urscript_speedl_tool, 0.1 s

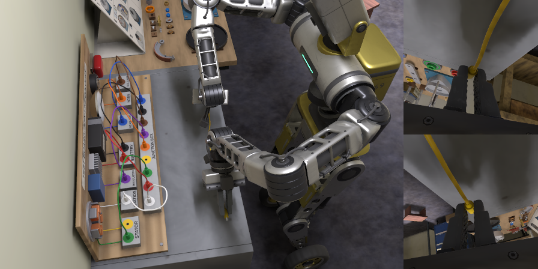R 7 1123 978, -7 78 62, -100 -8 -2, 10. L 54 1123 560, 7 77 -63, 97 9 21, 10. Base. Camera 1174, -1 81 59, 100 1 0

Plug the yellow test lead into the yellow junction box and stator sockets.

speedl(in_tool([0.006, 0.047, -0.089, -0.04, 0.52, 0.44]), a=5) # right
rq_move(255) # right
speedl(in_tool([-0.054, -0.045, -0.046, -0.04, 0.58, -0.48]), a=5) # left
rq_move(255) # left
set_base([0.000, 0.000, 0.00])
